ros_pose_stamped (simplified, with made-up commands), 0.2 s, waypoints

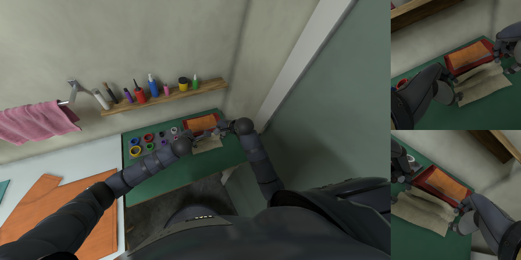R 483 -238 62, 0 7 -100, 100 4 0, 15, tips 15 26 124, 15 68 125, 6 43 74, -10 40 66, -22 39 59. L 466 -94 61, 2 -33 -94, -100 -7 0, 15, tips 15 -26 124, 15 -68 126, 6 -43 74, -10 -40 66, -22 -39 60. Base. Camera 122 -17 652, 58 -14 -81, -23 -97 0
right_pose: {position: {x: 0.4831, y: -0.2376, z: 0.0618}, orientation: {x: -0.694, y: -0.719, z: -0.025, w: 0.024}}
right_gripper: {position: 0.0148}
right_thumb: {thumb_x: 0.0148, thumb_y: 0.0258, thumb_z: 0.1243}
right_index: {index_x: 0.0151, index_y: 0.0677, index_z: 0.1253}
right_middle: {middle_x: 0.0061, middle_y: 0.0435, middle_z: 0.0740}
right_ring: {ring_x: -0.0098, ring_y: 0.0400, ring_z: 0.0659}
right_little: {little_x: -0.0216, little_y: 0.0392, little_z: 0.0593}
left_pose: {position: {x: 0.4656, y: -0.0938, z: 0.0608}, orientation: {x: 0.722, y: -0.671, z: 0.122, w: 0.115}}
left_gripper: {position: 0.0147}
left_thumb: {thumb_x: 0.0149, thumb_y: -0.0259, thumb_z: 0.1244}
left_index: {index_x: 0.0153, index_y: -0.0677, index_z: 0.1255}
left_middle: {middle_x: 0.0063, middle_y: -0.0435, middle_z: 0.0744}
left_ring: {ring_x: -0.0099, ring_y: -0.0400, ring_z: 0.0658}
left_little: {little_x: -0.0215, little_y: -0.0392, little_z: 0.0600}
base: {forward: 0.0000, left: 0.0000, turn_left: 0.000}

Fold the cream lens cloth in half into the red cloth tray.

right_pose: {position: {x: 0.4704, y: -0.2398, z: 0.0576}, orientation: {x: -0.694, y: -0.719, z: -0.025, w: 0.025}}
right_gripper: {position: 0.0146}
right_thumb: {thumb_x: 0.0147, thumb_y: 0.0254, thumb_z: 0.1243}
right_index: {index_x: 0.0147, index_y: 0.0677, index_z: 0.1252}
right_middle: {middle_x: 0.0060, middle_y: 0.0436, middle_z: 0.0742}
right_ring: {ring_x: -0.0098, ring_y: 0.0399, ring_z: 0.0658}
right_little: {little_x: -0.0218, little_y: 0.0392, little_z: 0.0590}
left_pose: {position: {x: 0.4536, y: -0.0929, z: 0.0577}, orientation: {x: 0.722, y: -0.672, z: 0.121, w: 0.111}}
left_gripper: {position: 0.0145}
left_thumb: {thumb_x: 0.0149, thumb_y: -0.0256, thumb_z: 0.1245}
left_index: {index_x: 0.0148, index_y: -0.0683, index_z: 0.1256}
left_middle: {middle_x: 0.0063, middle_y: -0.0435, middle_z: 0.0745}
left_ring: {ring_x: -0.0100, ring_y: -0.0399, ring_z: 0.0658}
left_little: {little_x: -0.0213, little_y: -0.0388, little_z: 0.0593}
